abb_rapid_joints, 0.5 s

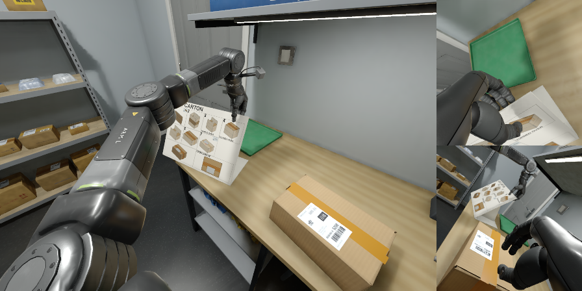R joints 50 72 -38 117 126 -51 -46, 403 -182 227, 15 48 -86, 25 83 50, 23, tips 15 28 124, 23 65 125, 6 65 125, -10 40 66, -22 39 60. L joints 109 41 -96 49 92 -85 15, 606 390 250, -34 -3 -94, -93 -11 34, 32, tips 15 -23 125, 21 -70 126, 4 -70 125, -12 -70 122, -28 -74 109. Torso joints 279. Base. Head 39 34. Camera 87 56 564, 61 52 -59, 63 -78 -3
T_ROB_R: MoveAbsJ [49.6,72.1,-38.0,116.7,126.5,-50.5,-46.2], vmax, fine, tool0;
T_ROB_R: g_MoveTo 22.5;
T_ROB_R: Set_thumb [14.8,27.9,123.9];
T_ROB_R: Set_index [23.5,65.5,125.2];
T_ROB_R: Set_middle [6.1,65.4,125.4];
T_ROB_R: Set_ring [-10.2,40.1,65.8];
T_ROB_R: Set_little [-21.8,38.6,59.6];
T_ROB_L: MoveAbsJ [109.1,41.1,-96.1,49.4,91.6,-84.8,14.6], vmax, fine, tool0;
T_ROB_L: g_MoveTo 31.6;
T_ROB_L: Set_thumb [14.8,-23.2,124.8];
T_ROB_L: Set_index [20.9,-69.9,125.5];
T_ROB_L: Set_middle [4.5,-69.8,125.2];
T_ROB_L: Set_ring [-12.5,-70.1,122.0];
T_ROB_L: Set_little [-27.9,-73.9,109.4];
Set_torso [278.9];
Set_base [0.0,0.0,0.0];
Set_head [39.1,34.1];

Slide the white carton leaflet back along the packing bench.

T_ROB_R: g_MoveTo 22.7;
T_ROB_R: Set_thumb [15.1,27.3,123.9];
T_ROB_R: Set_index [23.5,65.4,125.3];
T_ROB_R: Set_middle [6.2,65.5,125.0];
T_ROB_R: Set_ring [-10.2,40.0,65.8];
T_ROB_R: Set_little [-21.3,39.1,59.2];
T_ROB_L: MoveAbsJ [109.1,41.2,-96.1,49.6,91.6,-84.8,14.7], vmax, fine, tool0;
T_ROB_L: g_MoveTo 12.2;
T_ROB_L: Set_thumb [14.8,-32.4,124.8];
T_ROB_L: Set_index [20.9,-58.4,125.6];
T_ROB_L: Set_middle [3.5,-60.0,125.2];
T_ROB_L: Set_ring [-12.5,-58.3,122.0];
T_ROB_L: Set_little [-28.0,-63.2,109.4];
Set_base [0.0,-0.1,0.0];
Set_head [38.9,34.1];
